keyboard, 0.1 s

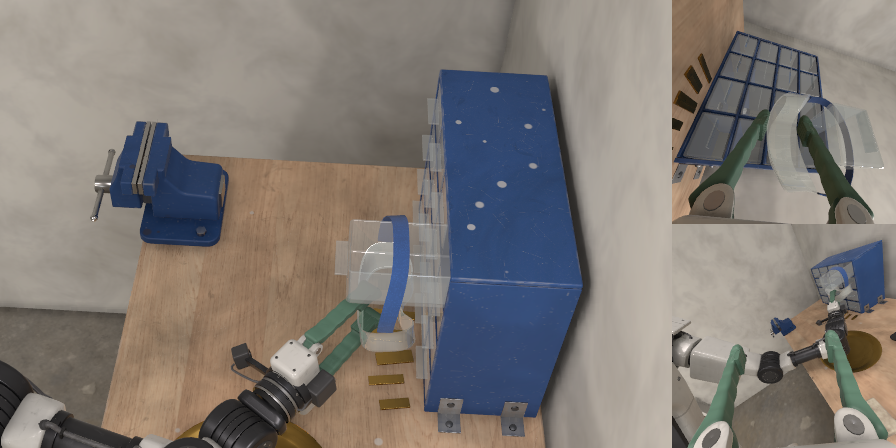R -289 863 414, 24 18 95, 89 34 -29, 124. L 89 1059 819, 65 -12 75, -14 -99 -3, 44. Camera 2100, 3 74 67, 100 -4 0

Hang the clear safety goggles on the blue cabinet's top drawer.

L> z24
